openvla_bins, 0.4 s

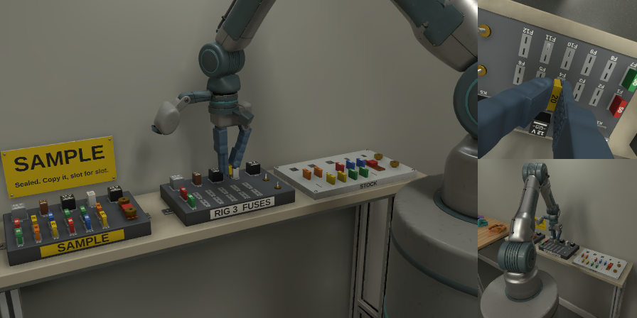R -29 20 1179, 3 94 34, -90 17 -40, 7. Base. Camera 489, -2 -94 -34

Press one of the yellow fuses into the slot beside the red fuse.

79 148 119 128 128 128 0 128 128 128
